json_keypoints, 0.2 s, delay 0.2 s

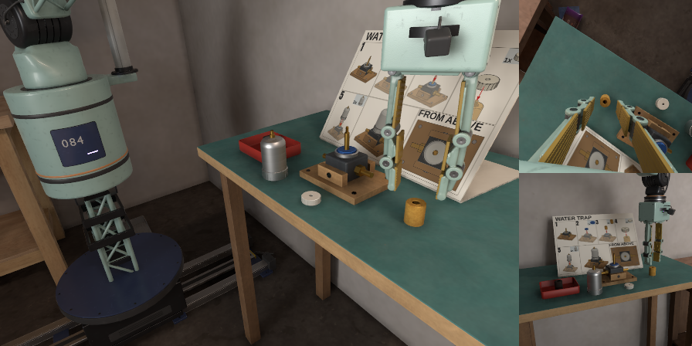R 976 417 83, 0 0 -100, -91 -40 0, 56. Camera 1244 -16 330, -78 45 -43, 53 84 -9
{"arm": {"points": [976.3, 416.8, 202.9, 1010.9, 432.1, 82.8, 941.2, 401.4, 83.0]}}

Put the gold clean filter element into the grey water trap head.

{"arm": {"points": [977.9, 417.2, 184.9, 1008.9, 431.0, 64.8, 946.5, 403.5, 64.9]}}
